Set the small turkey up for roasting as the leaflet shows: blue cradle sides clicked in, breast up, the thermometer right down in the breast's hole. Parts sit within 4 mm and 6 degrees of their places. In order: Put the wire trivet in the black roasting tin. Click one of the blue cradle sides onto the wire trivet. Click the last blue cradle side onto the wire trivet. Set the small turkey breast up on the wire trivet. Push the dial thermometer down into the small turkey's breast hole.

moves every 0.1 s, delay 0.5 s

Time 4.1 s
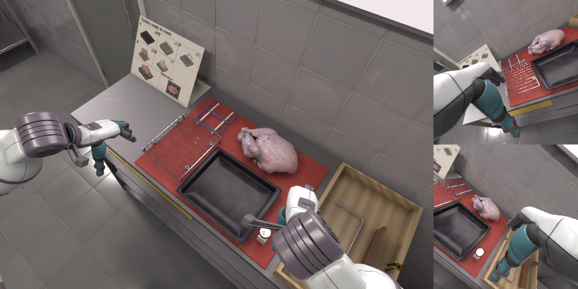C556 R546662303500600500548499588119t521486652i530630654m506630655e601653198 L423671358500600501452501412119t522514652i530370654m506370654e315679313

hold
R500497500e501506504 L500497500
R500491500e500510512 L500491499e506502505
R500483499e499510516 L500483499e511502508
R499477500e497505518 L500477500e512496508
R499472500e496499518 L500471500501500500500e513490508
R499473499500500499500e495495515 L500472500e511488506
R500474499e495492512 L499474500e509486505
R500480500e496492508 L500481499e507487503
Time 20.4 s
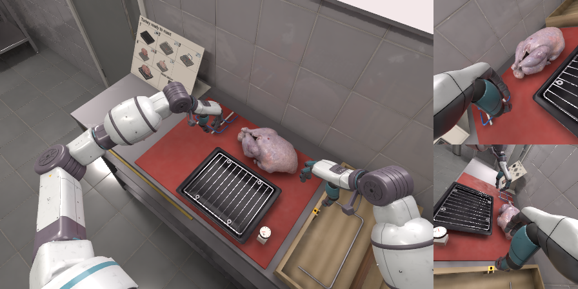C556 R582693339500600500452500587077t521509653i530607655m506607654e622685218 L495718424502600500420502440006t522455652i530429653m506426654e375689356

L499506506
hold
hold
hold
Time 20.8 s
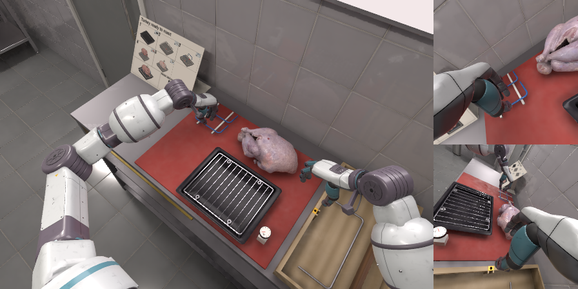C556 R582693339500600500452500587077t521509653i530607655m506607654e622685218 L491724438502600500436501423015t521460653i530425654m506424654e378691357

hold
L500504500
L500509500501500500500
L499516501
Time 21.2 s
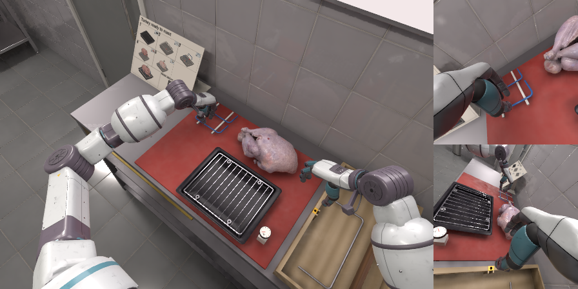C556 R582693339500600500452500587077t521509653i530607655m506607654e622685218 L491725440502600500438502422016t521460654i530424654m506424654e379692357

L499520501501500500500
L499521501
L500519500
L500514500
L500511500
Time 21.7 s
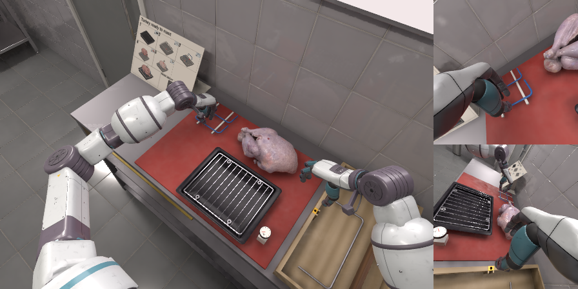C556 R582694339500600500452500587077t521509653i530607655m506607654e622685218 L491728440502600501438502422016t521460654i530424654m506424654e378693356

L500507500
L500509500
Lt501495500i500503500m500503500
Lt501494500i500504500m500505500
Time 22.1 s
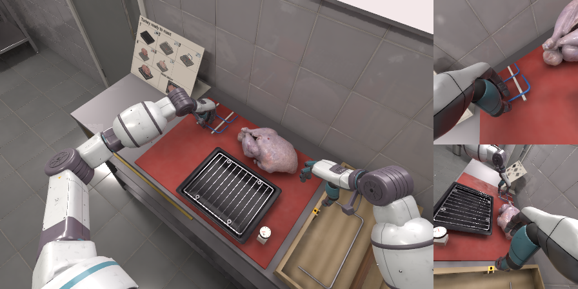C556 R582694339500600500452500587077t521509653i530607655m506607654e622685218 L491736440502600502438503422016t521460654i530424654m506424654e378695355

Li500505500m500505500
Lt501493499i500505500m500505500
Lt501492499i500505500m500505500
Li500505500m500505500
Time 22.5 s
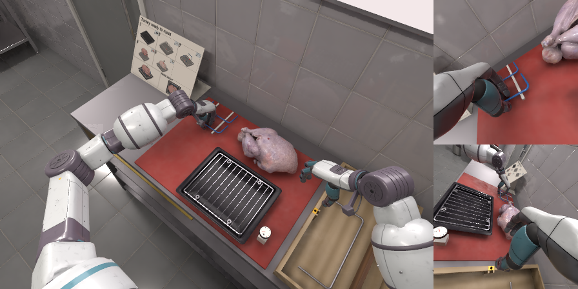C556 R582693339500600500452500587077t521509653i530607655m506607654e622685218 L491737440502600502438503422015t520460653i530424654m506424654e378696355

Lt501492499i500505500m500505500
Lt501495499i500501500m500501500
Lt502489497i500503498m500501499
Lt502482494i500507496m500503497
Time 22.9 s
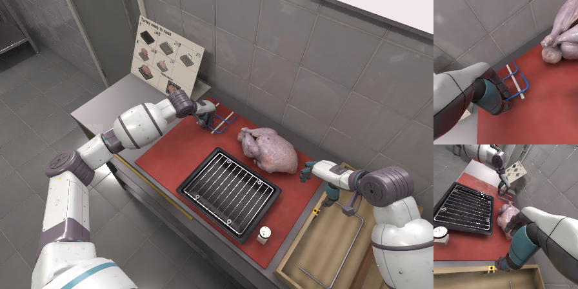C556 R582693339500600500452500587077t521509653i530607655m506607654e622685218 L491737440502600501438502422007t520458654i530430655m506430655e379696355

Lt503478493i499509496m500504497
L501509502501500499500
Lm501504498
Li500508497
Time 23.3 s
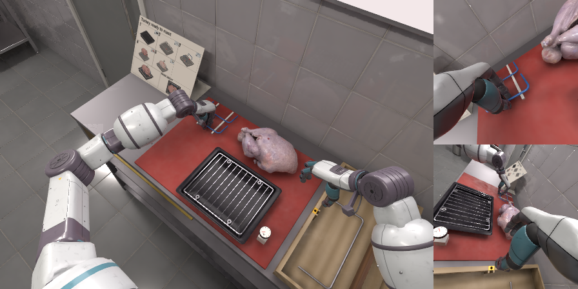C556 R582693339500600500452500587077t521509653i530607655m506607654e622685218 L491736440502600501437502422003t520458655i530434655m506434655e379696355

hold
hold
L501504503500500500500
L501497502499500501500
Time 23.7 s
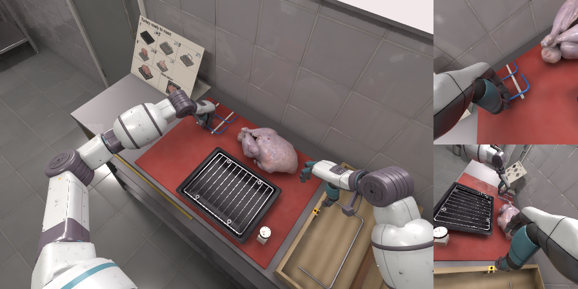C556 R582693339500600500452500587077t521509653i530607655m506607654e622685218 L491737439502600501437502422001t520456654i529435654m505434654e378696355

L502483500498500502500
L502469494495500504500
L503460480491500508500t503482494i500511496m500506498
L505460467486500511500e521482515
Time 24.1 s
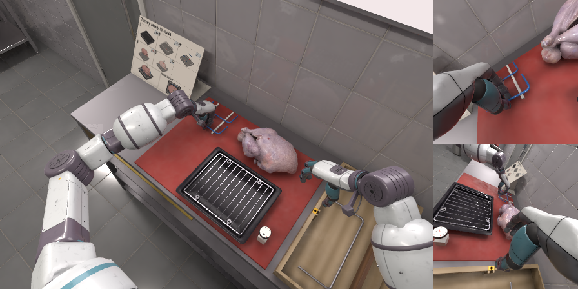C556 R582693339500600500452500587077t522509653i530607655m506607654e622685218 L491737439502600501437502422001t520455654i530435654m506434654e378696355

L507461458483500513500
L509464453481500515500
L509472448480501516500
L509478445480501516500e530485514
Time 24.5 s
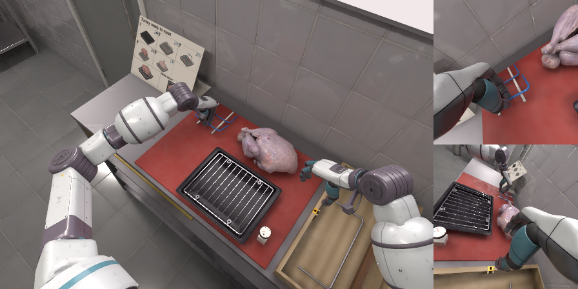C556 R582693339500600500452500587077t521509653i530607655m506607654e622685218 L491726436495600493438492422000t521454654i530434654m506433654e382692358

L509486441480500515500e520474513
L508491439481500515500e514466512
L508495438481500515500m500507496e512465510
L508496438481500514500e512465509
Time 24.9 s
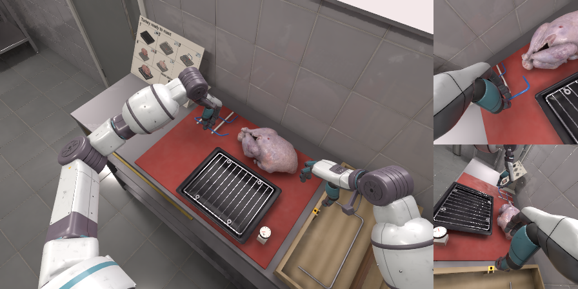C556 R582694339500600500452500587077t521509653i530607655m506607654e622685218 L493712415476592469442461428000t521454654i531434654m506433655e394686364

L508497438481500514500e514467508
L508498438481500514500e516469507
L508500441482499513500e517471506
L508504444484499511500e517473505
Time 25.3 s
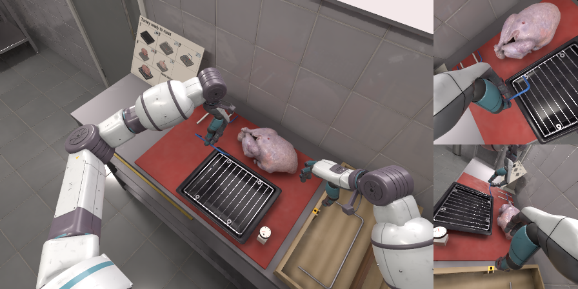C556 R582693339500600500452500587077t521509653i530607655m506607654e622685218 L496707389458574448453433443000t521454654i531434654m506433655e400674369

L507508448486499510500e517478504
L506510453488499509500e516491503
L504512462490499507500e514503502
L503512472493500505500
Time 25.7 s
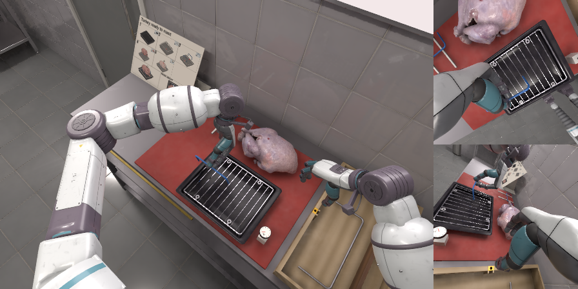C556 R582693339500600500452500587077t521509653i530607655m506607654e622685218 L498705362445549432469413463000t521454654i531434655m506433654e406661372

L502510484496500502500
L501507494
L500504499499499500500
hold
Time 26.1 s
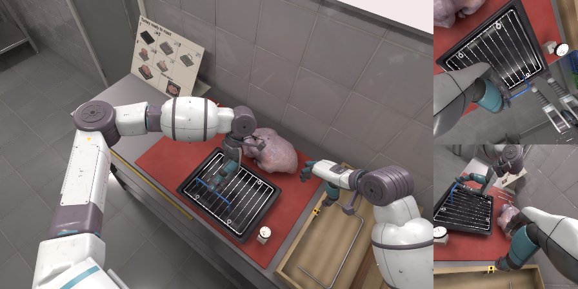C556 R582694339500600500452500587077t521509653i530607655m506607654e622685218 L500709342440529425481404478000t521454654i531434655m506433654e413657373

hold
hold
L499500500501500499500t503483494i498512495
L499501499504500498500
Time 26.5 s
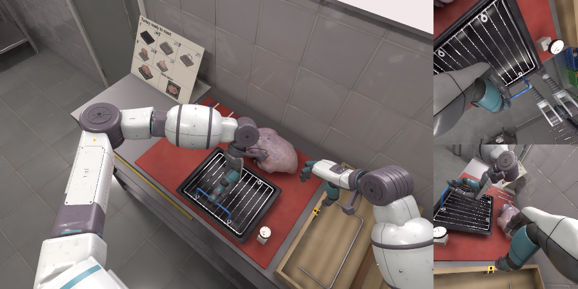C556 R582693339500600500452500587077t521509653i530607655m506607654e622685218 L501712338440525424483403482000t521454654i531434655m506433654e414659373

L499502499505499498500
L498502499505499497500
L498503499504499498500
L499505500503500499500
L500506500
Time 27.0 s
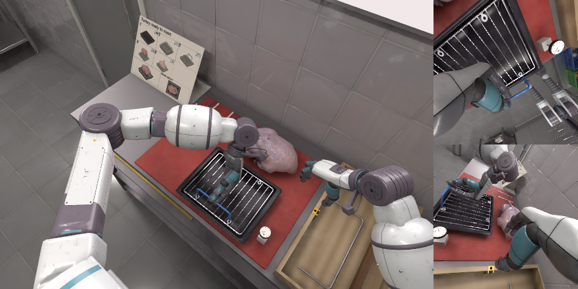C556 R582694339500600500452500587077t521509653i530607655m506607654e622685218 L501712338440526424482404481000t521454654i530434654m506433654e413659373

L501506500
L500506500
L500506500
L500505500
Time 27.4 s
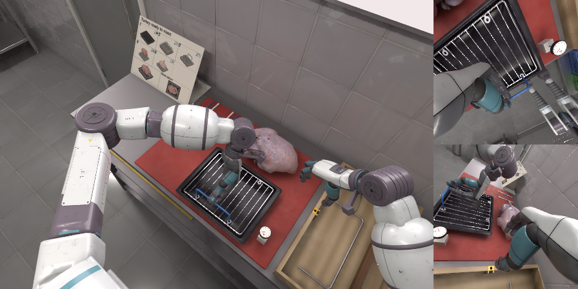C556 R582693339500600500452500587077t521509653i530607655m506607654e622685218 L500713338442533425479406474000t521454654i529434654m506434654e411658373

L500505500
L500506500
L500506500
L500500500
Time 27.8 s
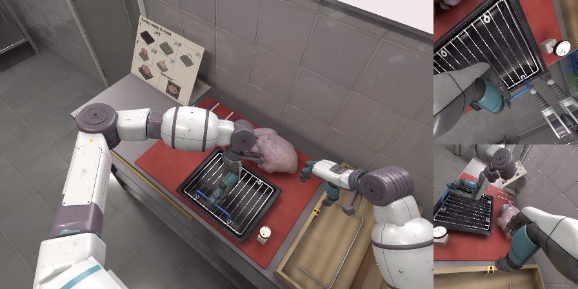C556 R582694339500600500452500587077t521509653i530607655m506607654e622685218 L500716338442533426479406474000t521455654i529434654m506434654e412659373

hold
hold
hold
hold
